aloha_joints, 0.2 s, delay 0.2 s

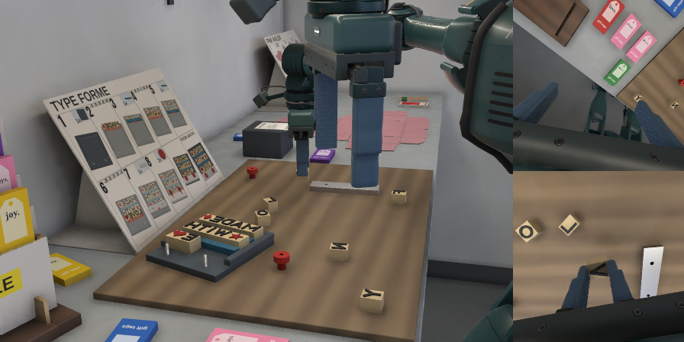R joints 104 75 -111 121 -91 82 51, 368 -329 92, 0 0 -100, -10 -99 0, 27. L joints -21 125 41 118 126 -88 56, 353 269 289, 0 0 -100, 18 -98 0, 110. Torso joints 370. Base. Camera 407 775 430, 5 -95 -30, -100 -4 -3
[-0.365, 2.187, 0.724, 2.053, 2.201, -1.528, 0.981, 1.00, 1.820, 1.317, -1.936, 2.117, -1.585, 1.437, 0.895, 0.24, 0.370, 0.000, 0.000, 0.000]

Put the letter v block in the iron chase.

[-0.366, 2.186, 0.723, 2.053, 2.201, -1.528, 0.980, 1.00, 1.749, 0.940, -1.879, 1.878, -1.528, 1.380, 1.192, 0.16, 0.370, 0.000, 0.000, 0.000]
